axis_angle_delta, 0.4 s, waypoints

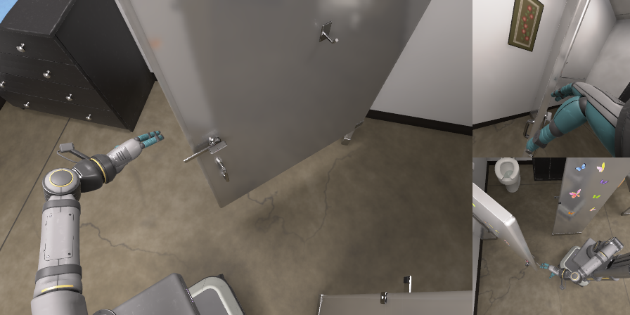R 284 445 1130, 32 45 -83, 95 -15 28, 81, tips 13 -10 103, 18 89 104, 3 90 105. Camera 359 2 1814, 14 38 -91, 86 -50 -8

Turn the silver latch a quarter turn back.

position: 3.4 -1.5 -10.9; rotation: -0.78 0.48 0.39 10.6
